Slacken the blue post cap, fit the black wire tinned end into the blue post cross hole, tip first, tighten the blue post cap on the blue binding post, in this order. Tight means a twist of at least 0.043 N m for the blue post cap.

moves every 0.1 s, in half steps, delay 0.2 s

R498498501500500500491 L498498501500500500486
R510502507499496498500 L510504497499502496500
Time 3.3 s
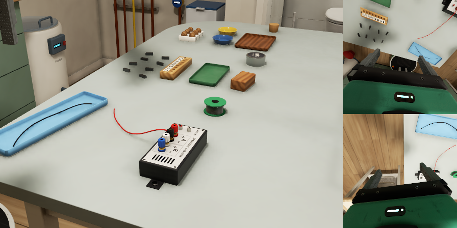C528 R435547378500600500529500596110e350506343 L473543489501600500472500404110e425502568

R529508515499490498476 L528516491497502490464
R553514523498484497500 L549530482494504482500
R572520528496478495480 L569540478491506475467
R585526535497472492500 L581544473488508471500
R594532541495470491481e574512564 L585548473488508469472
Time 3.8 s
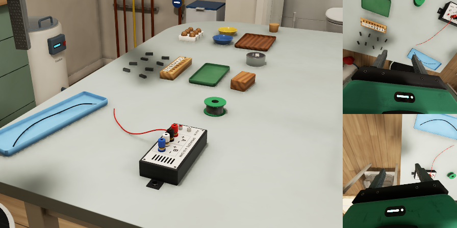C528 R442549381502600499523501597085e356507346 L478547487507600497470500405071e426504567

R601536543495468491500 L585552470487510467500
R603540542495468491488 L587554469487510467500
R600544542497470490500 L585558470488508469500e511540479
R599548540497472490490 L580560469487508470500
R596552540497472490500 L577560469485508471500
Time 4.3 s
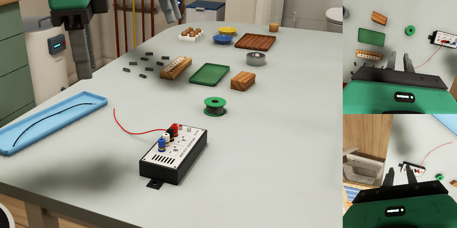C528 R470559392509600497493504600034e374511363 L503562478535592485462499408022e429513563

R593558539498474491500 L576562472486508473500
R573568532498480491500 L573562474486506473500
R543580520498486494500 L569560475486506473500
R518576507499492496500e516542533 L557550476489506476500
R503564500499496496500 L543538480493504480500
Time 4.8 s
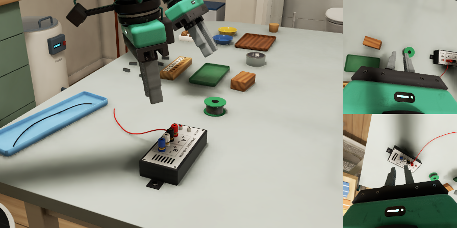C528 R493575401516599498472506596024e390523386 L524578471554579472456499410022e432526557

R499538498500498497500 L526522488496502488500
L509508495498502494500
R496500501
R494496499499500498500
R494498499
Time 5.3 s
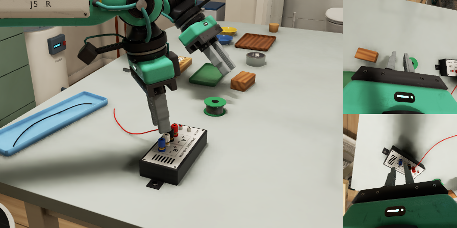C528 R494587402517599499469507595024e392530389 L533586467562571467453500412022e433534552

hold
hold
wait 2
R493496500 L494494499
hold
R494496499
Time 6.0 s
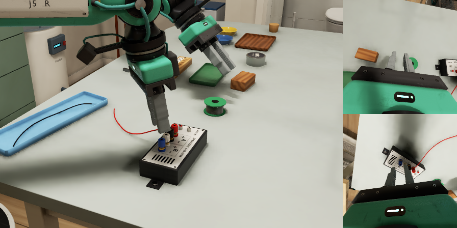C528 R494587402517598498469507595024e392530388 L533586467562571467453500412022e433534552

hold
hold
R496510501500500500497
R496524498500502500495
R496532498
R496530498502502499500
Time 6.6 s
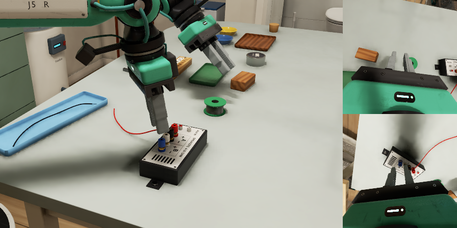C528 R494588402517598498469507595023e392530388 L532586467562571467453500412022e433534552

R496528501
R494522499
R496520498
R496520498500500503490
hold
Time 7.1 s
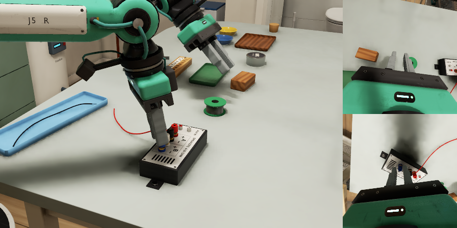C528 R494594402518598499470507595019e391533387 L532585467562571467453500412022e433534552

hold
hold
R497508500497494500500
R498506497490456500500
R499506496483414501500
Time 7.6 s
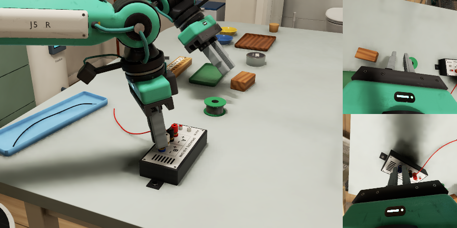C528 R494595402517598499470506595012e392534388 L532586467562571467453500412022e433534552

R501506494480388503500e507506520
R501504494478382501500
R501502494478382501500
R504502495479384499500
R504502495479386499500e507504520
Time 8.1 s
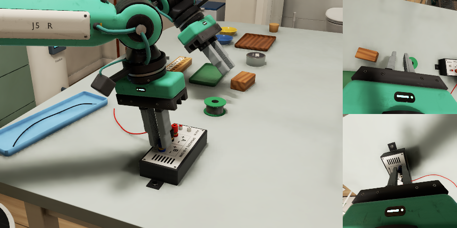C528 R494596401516599499410515541013e392535389 L532586468562571467453500412022e433534552

R505502496482398499500
R502502496489438499500
R502502496495476496510
R502502496498494497506
hold
